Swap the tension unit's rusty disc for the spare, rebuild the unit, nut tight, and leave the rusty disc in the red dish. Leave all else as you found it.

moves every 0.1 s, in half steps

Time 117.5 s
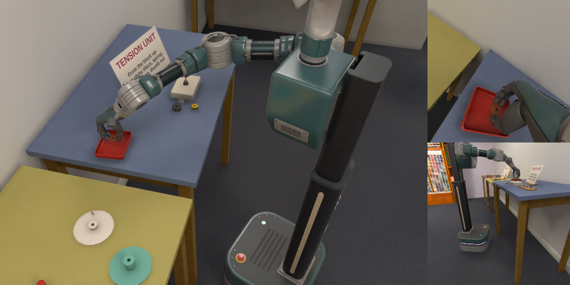C546 R417717467500600500406500535024t515526624i524565626m506567625r490541559l478541554e505662512

hold
R504500499
R504510499
R506520498500498500500
R504526499
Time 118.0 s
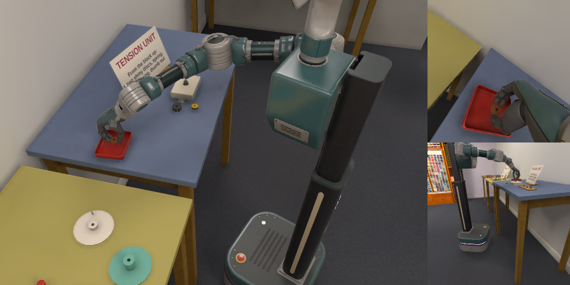C546 R418719467500600500406500535024t515526624i524565626m506567625r490541559l478541554e506663512

R504524499
R502520499
R502514499t501507499i499496499r500501499
hold
hold
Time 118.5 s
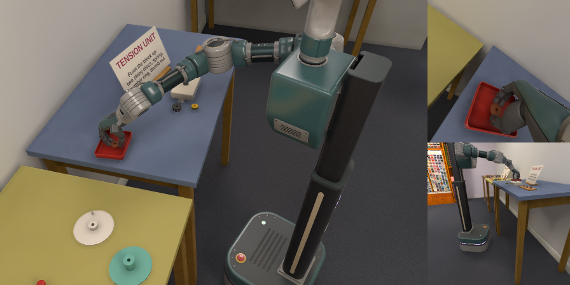C546 R418724467500600500406500535024t515526624i524565626m506566625r490542559l478541553e506666511

hold
R502498499500502500500t501503499i500498499m500498499
R502498499500504500500t500500499i501500500m500499500
R502500499500504500500t500499500i500501500m500501500
R503500501t500499500i500502500m500502500
R503498501500502500500t500498500i499503500m500503500
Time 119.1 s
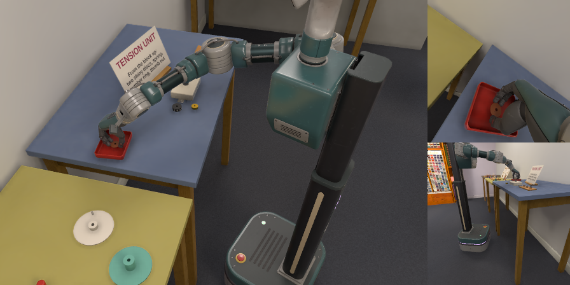C546 R418724467500600500407500537027t515524624i524566626m506567626r490542559l478541553e506666511

R503492501t500497500i500503500m500503500
R502476499t500495500i500507500m500505500r500500502l500500502
R505458502t500497500
R514438518i500504500l501498503e501464530
R522426539500502500500r500500502l501498503
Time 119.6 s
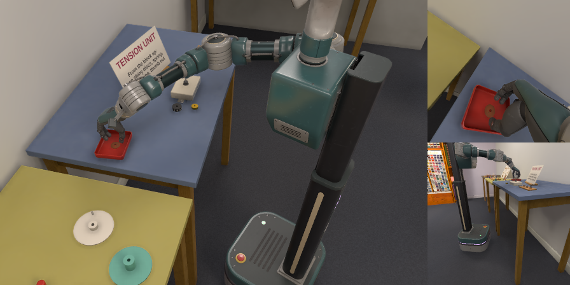C546 R419716468500600500407500537038t515520624i524574626m506573625r490542561l478541555e506662513

R534434566
R546450585500502500500r500500502l500500502
R551464598500504500500r500500502l500500502e542484597
R553472597r500500502e550486594
R553478597499502498500e554488588
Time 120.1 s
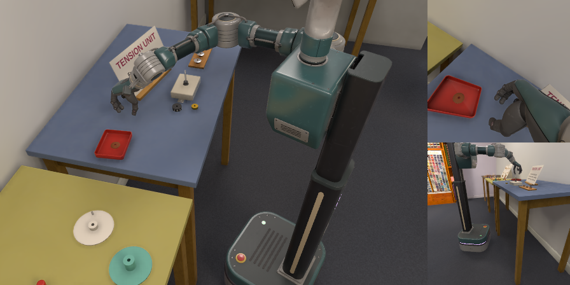C546 R429704489499600500408499540038t515520624i524574626m506573625r490542564l479539559e515655536

R553482597499502498500r500499501e558492583
R552486600r500499501e563490579
R553488597500502500500
R553490597500504500500r500499501
R551490598
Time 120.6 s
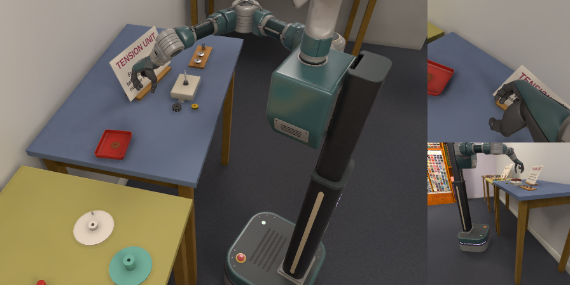C546 R441700513499600500409499541038t515520624i524574626m506573625r490541565l479539559e532654557

R551494598501504497500
R551494598e578496551
R553496597500502500500e578494545
R551498598500502500500e586496544
R553502597500504500500e580500535
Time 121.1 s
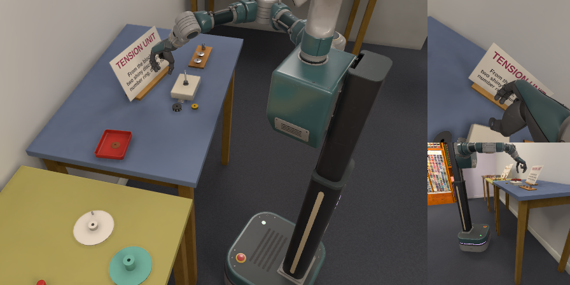C546 R456699542500600500410500544038t515520624i524574626m506573625r490540566l479539559e553653570

R551502598
R551500598
R551504598500502500500
R551506598500504500500
R551508598502504499500e569498512
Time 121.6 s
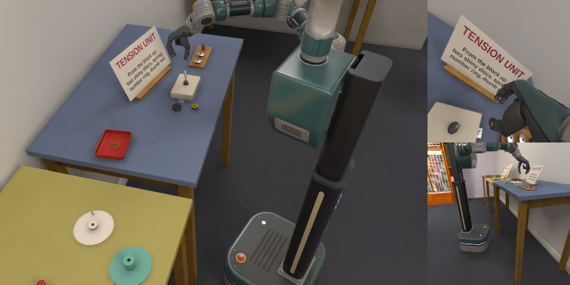C546 R469700568500600500411500546038t515520624i524574626m506573625r490540566l479539559e573654576

R551512598502504499500e561496508
R550514596
R552520596500504500500
R550524594
R548536589
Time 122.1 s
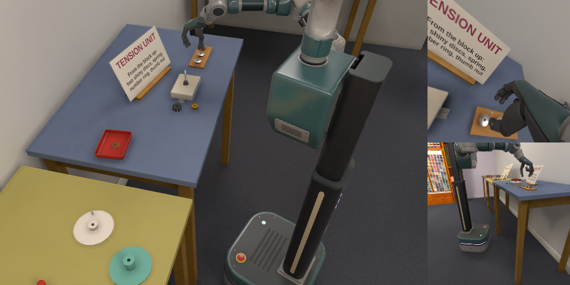C546 R482705594500600500413500549038t515520624i524574626m506573625r490540566l479539559e587655577

R541548578500502500500
R528560549e510514498
R512562521501502502500
R503552501
R501536497
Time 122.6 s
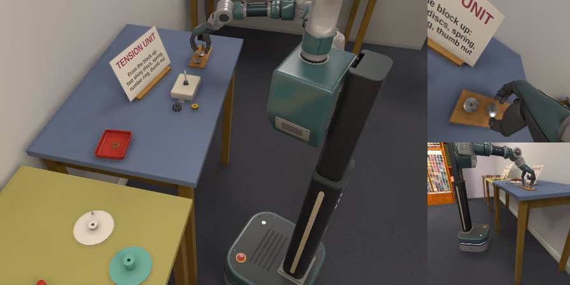C546 R488719606500600500413500550038t515520624i524574626m506573625r490540566l479539559e591659577

R500516496
hold
hold
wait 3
R499498496
R498498494
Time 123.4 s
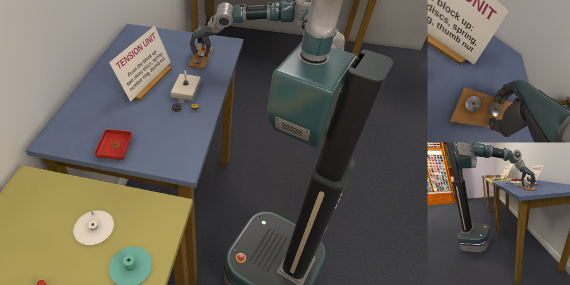C546 R488722605500600500413500550038t515520624i524574626m506573625r490540566l479539559e590660577

hold
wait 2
R501498497t500505500i500493500m500495500
hold
Ri500493500m500495500
Rt500504500i499495500m500494500
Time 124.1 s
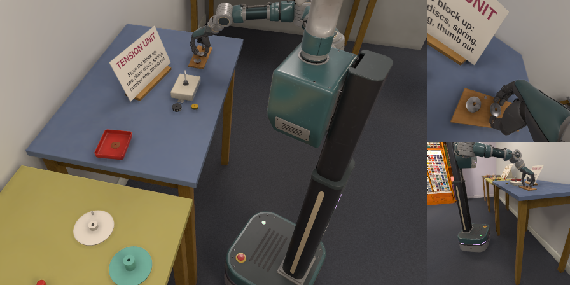C546 R488721605500600500413500550028t515525624i524567626m506568626r490540566l479539559e590660577

Rt500504500
Rt500501500m500499500
Rt500505499i500496499m500499499r500500499l500500499
Rr500500497l501500497
R501490497t500508499i500495499m500496499
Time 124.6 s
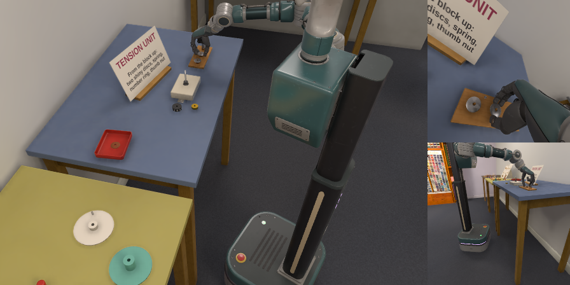C546 R488721605500600500413500550025t515525624i524565626m506566625r490540565l479539558e590660577

R501472497m500496499r500500497
R500454496502500499500r500500497l500501498
R500444494
R496436478t501506498r500501498l500501498
R491428454
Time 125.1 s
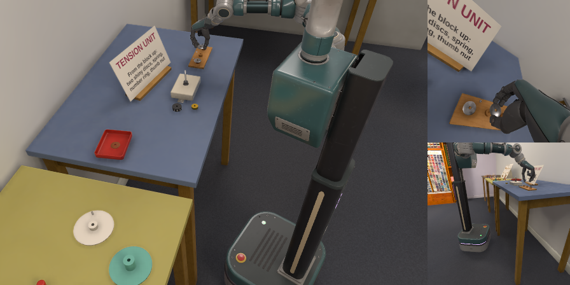C546 R488712605500600501413500550024t515526625i524564626m506566626r490540561l479540555e591657577

R484430427e494476502
R479440407e484478502
R476456394499500498500e475486501
R475468387r500501499e466490500
R473478386e461490500
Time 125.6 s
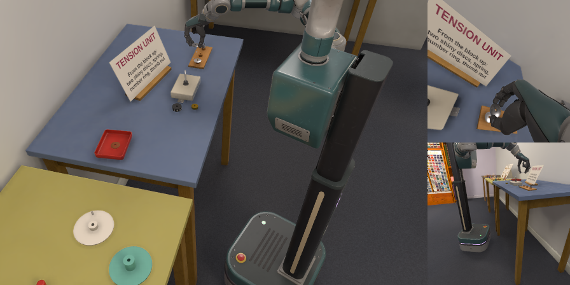C546 R482697581500600500413500550024t515525624i524564626m506565626r490541560l479540554e587652577

R475486385
R475494385
R475500387
R478508399
R482516421
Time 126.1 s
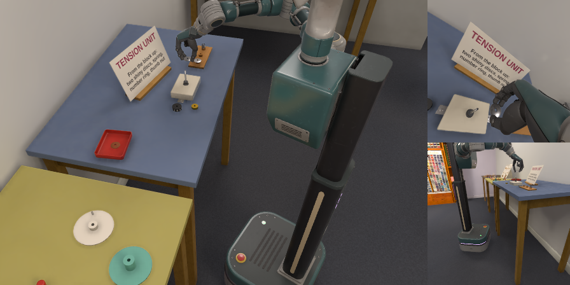C546 R476696553500600500413500550024t515525624i524564626m506565626r490542559l479540554e573652576

R490524448
R497528475
R501522491
R501512497
hold
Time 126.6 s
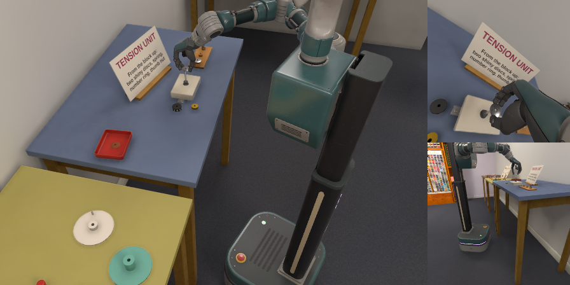C546 R475701547500600500413500550024t515525624i524564626m506565626r490542559l479540554e569655575

hold
hold
R499500498
R497502499
R497506499e497498499
R499510498e500496500
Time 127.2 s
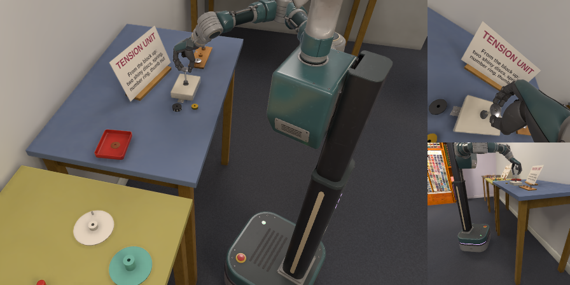C546 R474702547500600500413500550024t515525624i524564626m506565626r490542559l479540554e569655575

R501518497
R501526497
R501534497
R501538497
R501542497
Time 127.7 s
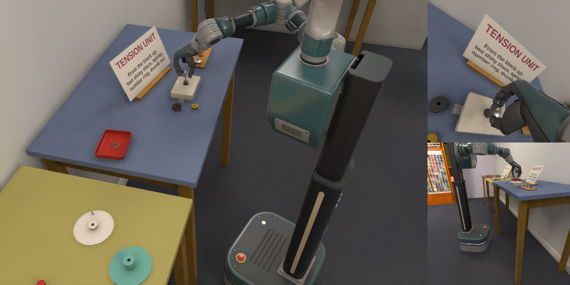C546 R474708547500600500413500550024t515525624i524564626m506565625r490542559l479540554e569657575

R501536497
R501524497
R501514497
R499508498
hold
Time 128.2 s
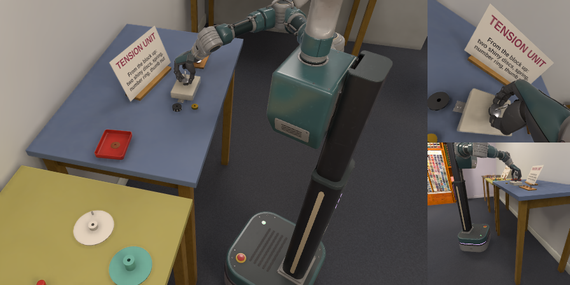C546 R474715547500600500413500550024t515525624i524564626m506565625r490542559l479540554e569661575

hold
R501498497
Rt500505499i499497499m500498499
R501498497500502500500t500502500i500499500m500499500
R501498497500504500500t500499500i500501500m500501500
Rt500499500i500502500m500502500
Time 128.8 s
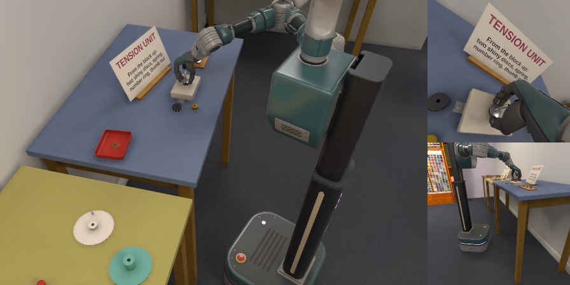C546 R474716547500600500414500551027t516524624i524565626m506566626r490542559l479540554e569661575

R500498496500502500500t500498500i500502500m500502500
Rt500498500i500503500m500503500
R501494497t500495500i500507500m500506500r500500501l500500501
R501478497t500496500i500508500m500506500r500498503l500500502
R499458498t500499500i500506499
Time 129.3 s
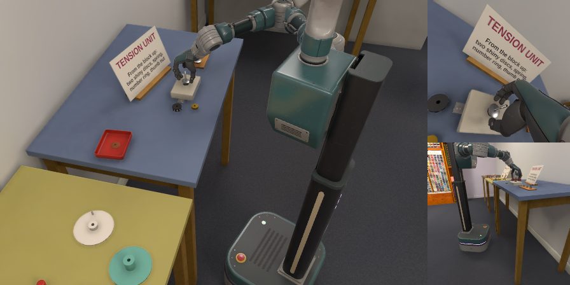C546 R474714547500600500415500552037t515520624i524571626m506572625r490541560l479540555e568660575

R499434496i499502499r500498503
R503420501r500500502l500500502e501462502
R507422523r500500502e517460506
R513440549r500500502e533466508
R522468577l500500502
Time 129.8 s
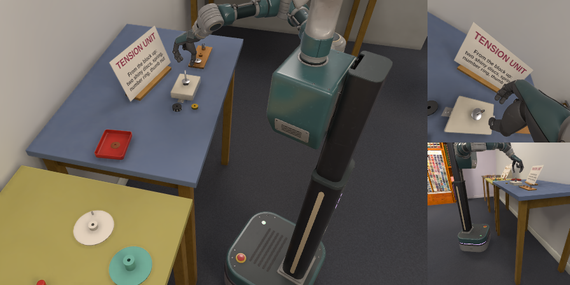C546 R476696554500600500414500552038t515520624i523573625m506574626r491540565l478540558e572652576

R525486598r500500502
R528506605500498500500l501499502
R526516604
R526530599
R524542594503498501500e539512500
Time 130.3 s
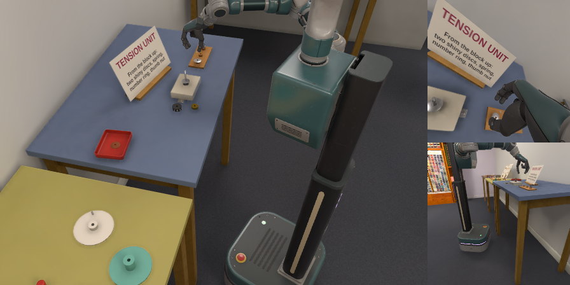C546 R482700581500600499414501551038t515520624i523573625m506574626r491540566l479539560e585653577

R522564577e530516499
R516576558e514520499
R511578532
R504568511
R501552497
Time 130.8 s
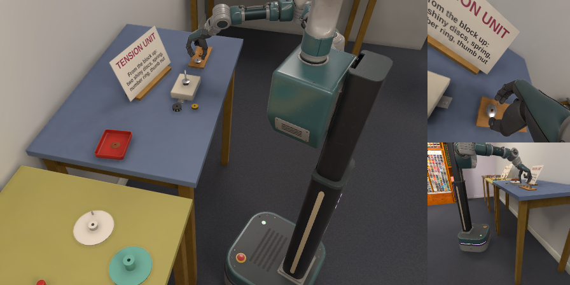C546 R485718592500600500413500550038t515520624i523573625m506574626r491540566l479539560e589658577

R500534496
R500516496
hold
hold
hold
Rt500505500i500495500m500495500
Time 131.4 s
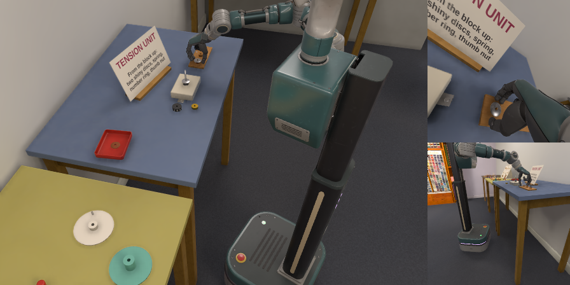C546 R485722592500600500414500550038t515520624i523573625m506573626r491540566l479539560e589660577

Ri500490500
Ri500494500m500494500
Rt499504500i500496500m500494500
Rt499504500i500501500
Rt499500500i500499500m500499500
Rt500504499i500497500m500498499r499501499l500500499
Rt501505498i500497499m500497498r500500497l500500497
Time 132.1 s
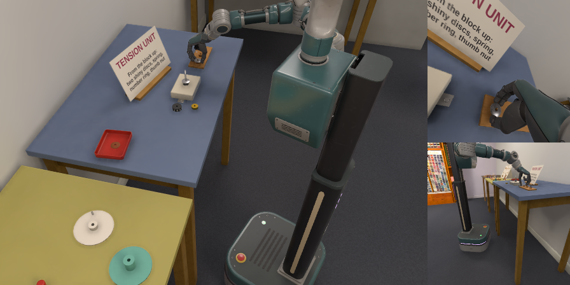C546 R485721592500600500414500550027t515525625i524567626m506567626r490540566l479539560e589660577

R501490497t501507498i500496499m500495498
R501472497r500500497
R501454497t500506499r500500497l500500498
R500444496l500500498
R495434483r500501498l500500498
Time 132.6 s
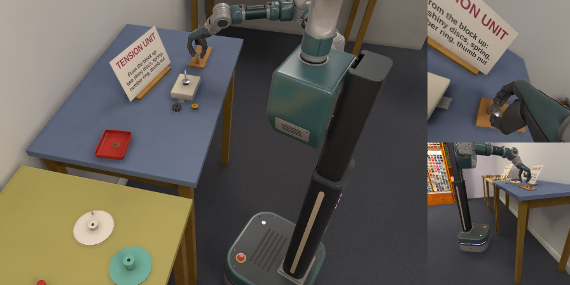C546 R485714592500600500414500550025t516526624i524565625m506566625r490540562l479539556e590658577

R490424459
R483424434r500501498l500501498e484472502
R480436411
R476454395
R473468388
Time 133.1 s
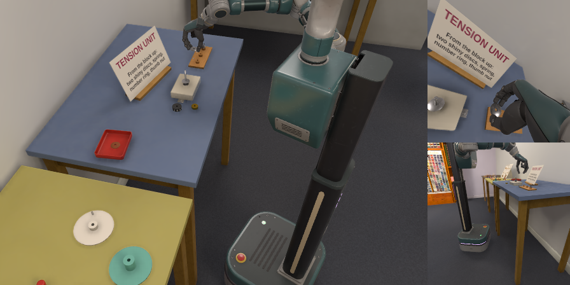C546 R481697574500600501414499550025t516526624i524565625m506566625r491541559l478540553e585652577

R473484388
R475494392e442492495
R479506403
R483516423
R489524449
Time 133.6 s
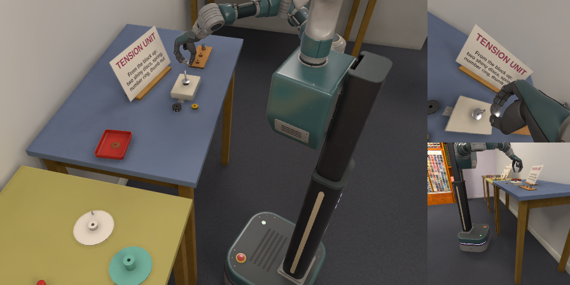C546 R475696551500600501414499550025t516526624i524565625m506566625r491541559l478540553e570652576

R497528475
R502524493
hold
hold
hold
R499502496
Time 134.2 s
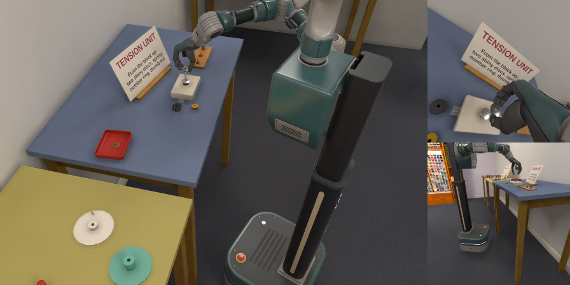C546 R474701547500600500414500550025t516526624i524565625m506566625r491541559l478540553e569654575

R499504496
R499508496
R501514497
R501526497
R501536497
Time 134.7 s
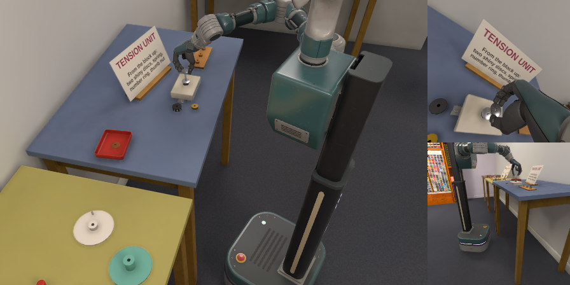C546 R474705547500600500414500550025t516526624i524565625m506566625r491541559l478540553e569656575

R501542497
R501544497
R501536497
R501524497
R501510497500500500500
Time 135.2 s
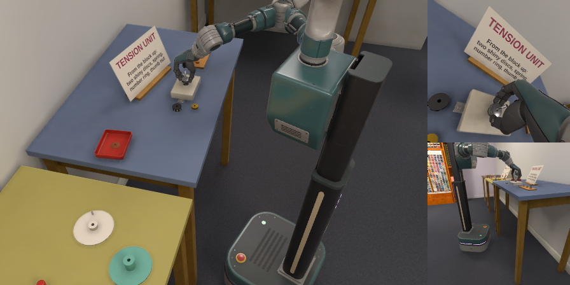C546 R474714547500600500414500550024t516526624i524565625m506566625r491541559l478540553e569660575

hold
hold
R499500498
R499502498
hold
R501502497
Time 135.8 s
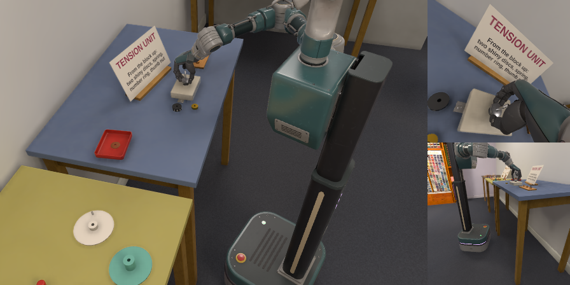C546 R474715547500600500414500550024t516526624i524565625m506566625r491541559l478540553e569661575

hold
R501500497
hold
hold
R501500497
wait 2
Rt500503500i500499500m500498500
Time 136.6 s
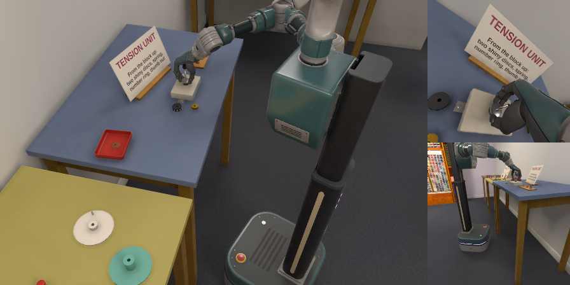C546 R474715547500600500414500550024t516526624i524565625m506566625r491541559l478540553e569661575

R501500497500502500500t500499500i500500501m500499500
R501500497500504500500i500501500m500501500
Rt500498500i500502500m500502500
R501498497500502500500t500498500i500503500m500503500
R501494497t500497500i500503500m500503500
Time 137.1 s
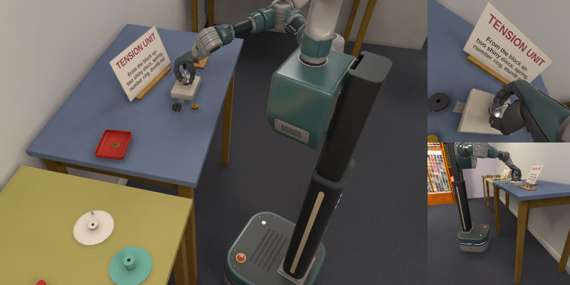C546 R474715547500600500415500552029t516523624i524567626m507568625r491541559l478540553e568661575

R500478496t500498500i500504500m500504500r500500501l500500501e501482502
R499458496r500499503l500500502
R499434496t499500500r500498503
R501422502r500499503
R508426525l500500502
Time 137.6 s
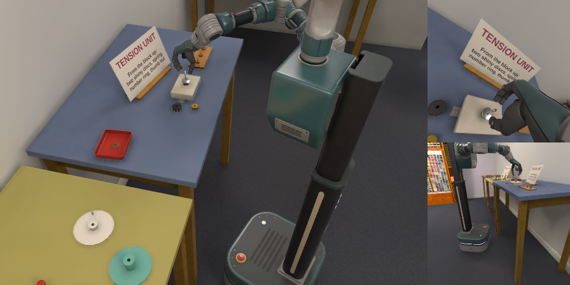C546 R474702547500600500415500552034t515522624i524571625m507572626r491539563l478540555e568655575

R514444552r500500502
R521466582
R523484598500498500500r499501503l501499503e557490508
R526496604e556494506
R526500604r500501501l500500501e551496504
